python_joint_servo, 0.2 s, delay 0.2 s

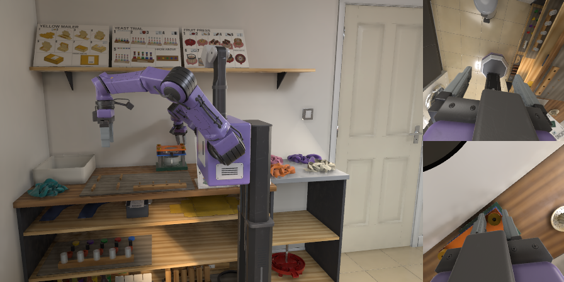R joints 125 54 -80 51 58 -67 42, 140 -888 1014, -16 -30 -94, -89 46 1, 37. L joints 145 19 51 84 -5 -104 77, 499 98 1207, 0 0 -100, 0 -100 0, 94. Torso joints 779. Base. Camera 323 1322 1417, -17 -97 -17, -98 18 0
right.servo_j([2.188, 0.939, -1.395, 0.891, 1.012, -1.166, 0.731])
right.gripper.move(0.037)
left.servo_j([2.537, 0.330, 0.887, 1.464, -0.087, -1.816, 1.341])
left.gripper.move(0.094)
torso.move(0.779)
base.move(0.000, 0.000, 0.000)

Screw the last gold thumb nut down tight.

right.servo_j([2.291, 0.921, -1.422, 0.991, 1.066, -1.064, 0.256])
left.servo_j([2.537, 0.331, 0.887, 1.468, -0.090, -1.812, 1.341])
torso.move(0.780)
